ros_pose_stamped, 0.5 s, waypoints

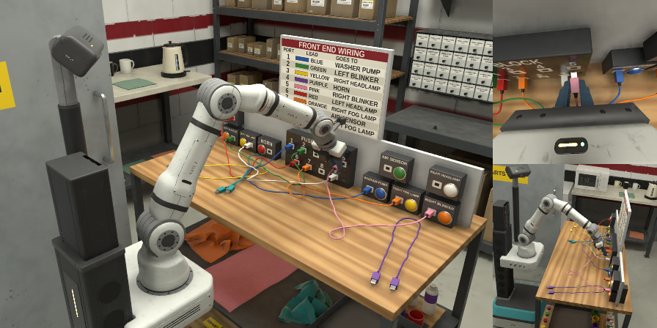R 708 -136 102, 56 1 -83, 1 -100 -1, 17. Base. Camera -522 -926 748, 64 65 -41, 71 -70 0
pose: {position: {x: 0.7085, y: -0.1359, z: 0.1017}, orientation: {x: -0.956, y: -0.003, z: -0.294, w: 0.005}}
gripper: {position: 0.0168}
base: {forward: 0.0000, left: 0.0000, turn_left: 0.000}

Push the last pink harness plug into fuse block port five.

pose: {position: {x: 0.7212, y: -0.1359, z: 0.1049}, orientation: {x: -0.956, y: -0.003, z: -0.293, w: 0.005}}
gripper: {position: 0.0000}
